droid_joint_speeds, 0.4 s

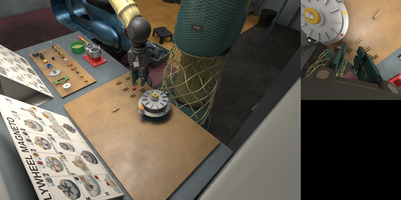R joints 131 33 42 125 -72 -54 67, 588 -115 121, 1 0 -100, 9 -100 0, 31. Torso joints 682. Base. Camera 1115 207 655, -60 -30 -74, -48 88 3

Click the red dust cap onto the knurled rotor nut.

[-0.13, 0.21, -0.14, 0.13, -0.35, 0.05, -0.88, 0.73, 0.000, 0.000, 0.000, 0.000]
